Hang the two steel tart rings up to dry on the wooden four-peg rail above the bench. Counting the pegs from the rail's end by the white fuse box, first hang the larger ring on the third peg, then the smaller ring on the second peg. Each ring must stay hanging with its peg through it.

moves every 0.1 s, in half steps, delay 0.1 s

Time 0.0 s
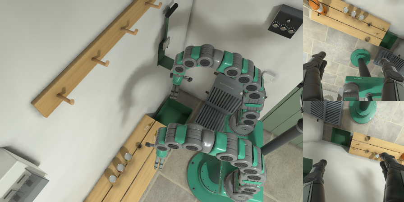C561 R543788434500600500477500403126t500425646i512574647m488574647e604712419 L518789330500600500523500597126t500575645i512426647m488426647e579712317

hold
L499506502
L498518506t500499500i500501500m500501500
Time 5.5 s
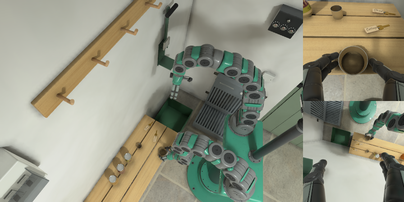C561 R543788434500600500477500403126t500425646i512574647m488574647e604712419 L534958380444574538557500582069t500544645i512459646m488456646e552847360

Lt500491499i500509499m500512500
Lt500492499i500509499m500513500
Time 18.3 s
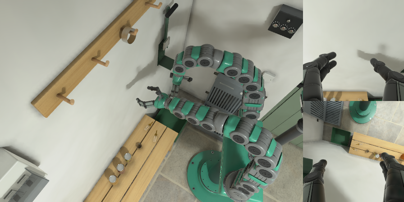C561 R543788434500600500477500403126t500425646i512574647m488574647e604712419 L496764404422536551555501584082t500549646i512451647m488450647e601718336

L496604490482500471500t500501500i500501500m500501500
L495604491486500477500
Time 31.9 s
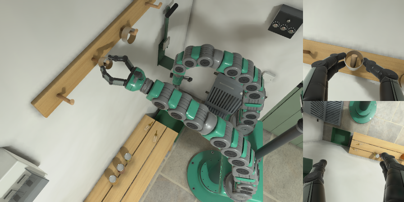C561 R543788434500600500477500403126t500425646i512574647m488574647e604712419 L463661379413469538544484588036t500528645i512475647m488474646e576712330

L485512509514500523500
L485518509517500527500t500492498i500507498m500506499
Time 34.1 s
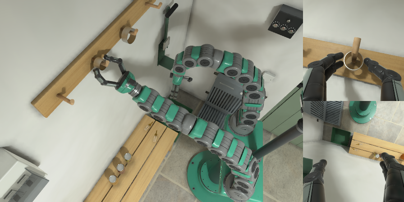C561 R543788434500600500477500403126t500425646i512574647m488574647e604712419 L457668383426441530549482585049t500534645i512468647m488467647e564724335

L503504499
L508506497
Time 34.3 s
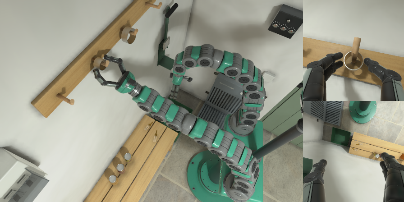C561 R543788434500600500477500403126t500425646i512574647m488574647e604712419 L457668383426441530549482585050t500534645i512467647m488467647e564724335

L514512493t500503500i500497500m500497500e521490496
L524520490e530486491
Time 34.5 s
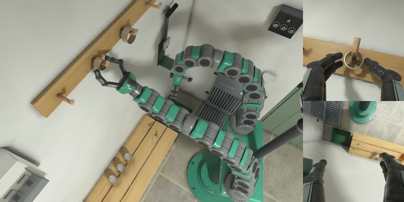C561 R543788434500600500477500403126t500425646i512574647m488574647e604712419 L458669382426441530549482585050t500534645i512467647m488467647e565724334

L535528484t500505500i500495500m500495500
L547534481t500504500m500496500
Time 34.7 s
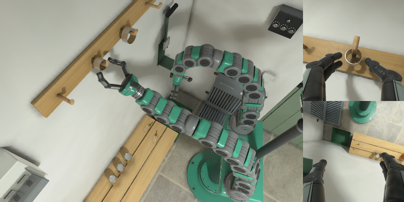C561 R543788434500600500476500403126t500425646i512574647m488574647e604712419 L461672381426440530549482585054t500536645i512465647m488465647e568722333

R500500500 L557544474t500505500i500496500m500495500
L567552470t500505500i500496500m500496500
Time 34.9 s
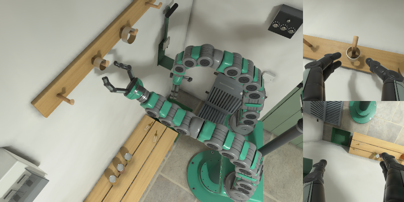C561 R543788434500600500477500403126t500425646i512574647m488574647e604712419 L467677379426440530549482585059t500539645i512462647m488462647e573721330

L566554471t500505500i500495500m500495500
L564550472t500505500i500495500m500495500
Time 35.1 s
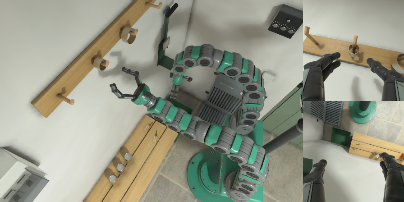C561 R543788434500600500477500403126t500425646i512574647m488574647e604712419 L474683376426440530549482585064t500542645i512460647m488460647e580719326

L550544480t500503500
L537526485
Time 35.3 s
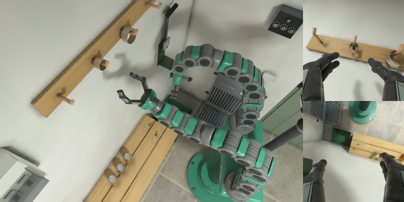C561 R543788434500600500477500403126t500425646i512574647m488574647e604712419 L481688373426440530549482585070t500544645i512457647m488457647e586719323

L518514493
hold
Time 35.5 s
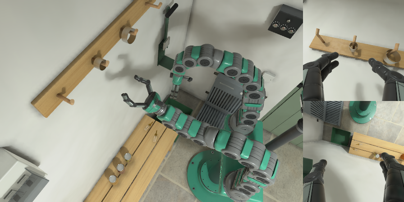C561 R543788434500600500477500403126t500425646i512574647m488574647e604712419 L484690372426441530549482585072t500545645i512456647m488456647e590719320

hold
L500500500
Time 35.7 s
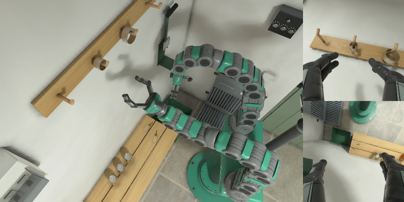C561 R543788434500600500477500403126t500425646i512574647m488574647e604712419 L484691372426441530549482585072t500545645i512456647m488456647e591719320

hold
hold
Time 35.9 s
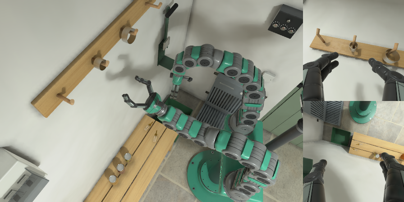C561 R543788434500600500477500403126t500425646i512574647m488574647e604712419 L485691372426441530549482585072t500545645i512456647m488456647e591719320

hold
hold
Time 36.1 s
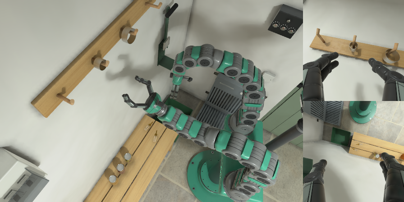C561 R543788434500600500477500403126t500425646i512574647m488574647e604712419 L485691372426441530549482585072t500545645i512456647m488456647e591719320

hold
hold
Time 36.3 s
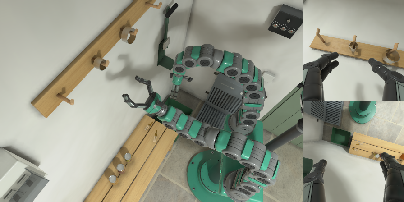C561 R543788434500600500477500403126t500425646i512574647m488574647e604712419 L485691372426441530549482585072t500545645i512456647m488456647e591719320

hold
hold
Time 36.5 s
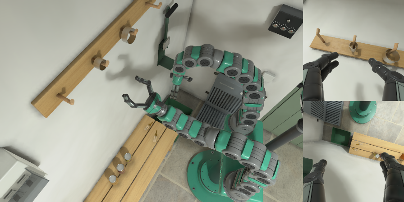C561 R543788434500600500477500403126t500425646i512574647m488574647e604712419 L485691372426441530549482585072t500545645i512456647m488456647e591719320

hold
hold
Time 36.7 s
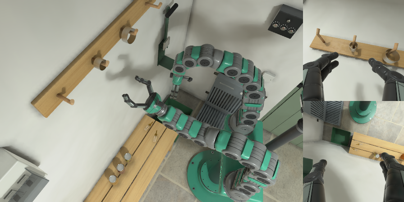C561 R543788434500600500477500403126t500425646i512574647m488574647e604712419 L485691372426441530549482585072t500545645i512456647m488456647e591719320

hold
hold
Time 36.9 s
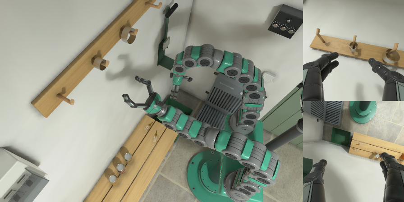C561 R543788434500600500477500403126t500425646i512574647m488574647e604712419 L485691372426441530549482585072t500545645i512456647m488456647e591719320

hold
hold
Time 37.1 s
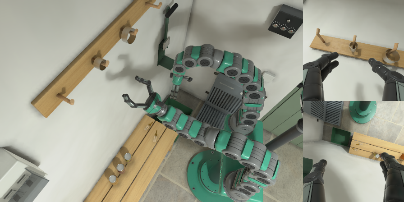C561 R543788434500600500477500403126t500425646i512574647m488574647e604712419 L485691372426441530549482585072t500545645i512456647m488456647e591719320

done
